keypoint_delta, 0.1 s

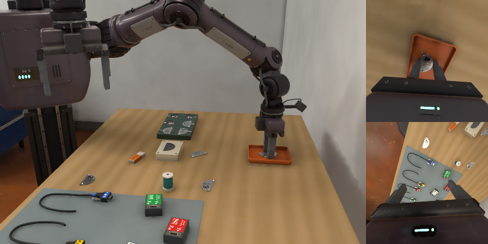R -226 189 702, 0 100 0, 93 0 37, 110. L 258 473 949, 0 100 0, 4 0 -100, 31. Base. Camera 487, -1 36 93, 100 2 0

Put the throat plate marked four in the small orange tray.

R499500500501500500501499500 L500500500500499490500499510 B500500500
